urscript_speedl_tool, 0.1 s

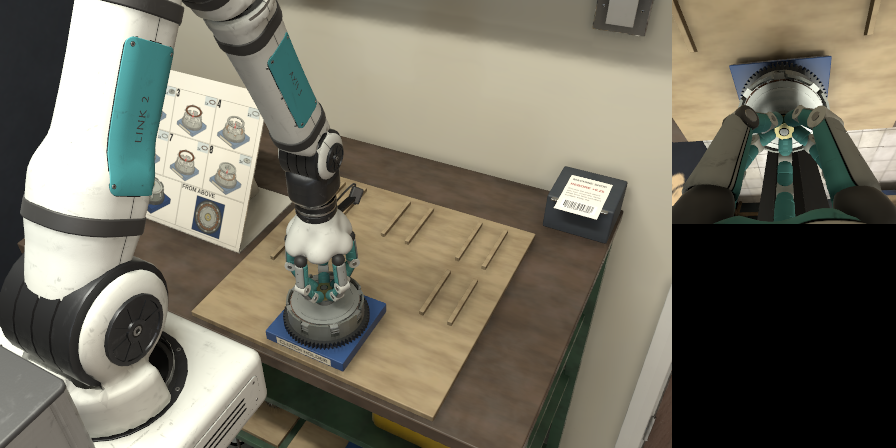R -60 745 772, 0 100 0, 1 0 -100, 17, tips 0 -16 146, 15 -6 146, 11 13 146, -8 15 146, -16 -6 146. Base. Camera 845, -3 63 78, 100 5 0

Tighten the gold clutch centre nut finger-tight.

speedl(in_tool([0.002, 0.004, 0.000, 0.03, 0.00, 0.84]), a=5)
rq_move(251)
set_thumb([0.000, -0.065, 0.035])
set_index([0.080, -0.040, 0.050])
set_middle([0.065, 0.070, 0.050])
set_ring([-0.045, 0.085, 0.050])
set_little([-0.085, -0.025, 0.050])
set_base([0.000, 0.000, 0.00])
